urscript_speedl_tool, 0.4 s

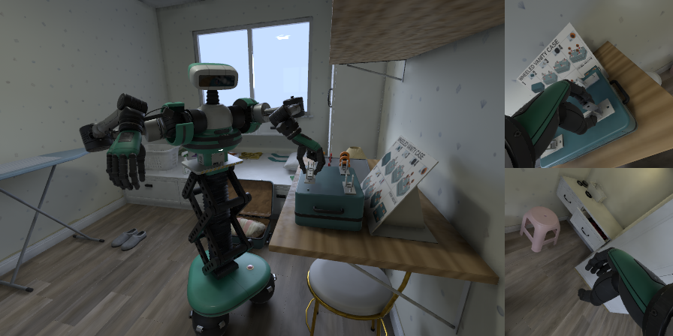R -320 220 616, 1 100 0, 9 0 -100, 42, tips 15 18 125, 21 75 125, 4 76 125, -12 76 122, -28 78 109. L 195 279 823, 2 100 0, -96 2 27, 20, tips 14 -30 124, 23 -65 125, 6 -65 125, -10 -43 56, -22 -42 51. Base. Camera 1336, -1 30 95, 100 4 0

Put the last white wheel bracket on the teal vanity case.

speedl(in_tool([0.000, 0.000, 0.000, 0.00, 0.00, 0.00]), a=5) # right
rq_move(143) # right
set_thumb([0.000, 0.000, 0.000]) # right
set_index([0.000, 0.000, 0.000]) # right
set_middle([0.000, 0.000, 0.000]) # right
set_ring([0.000, 0.000, 0.000]) # right
set_little([0.000, 0.000, 0.000]) # right
speedl(in_tool([0.000, 0.007, 0.024, 0.00, 0.00, 0.00]), a=5) # left
rq_move(241) # left
set_thumb([0.000, 0.000, 0.000]) # left
set_index([0.000, 0.000, 0.000]) # left
set_middle([0.000, 0.000, 0.000]) # left
set_ring([0.000, 0.000, 0.000]) # left
set_little([0.000, 0.000, 0.000]) # left
set_base([0.000, 0.000, 0.000])
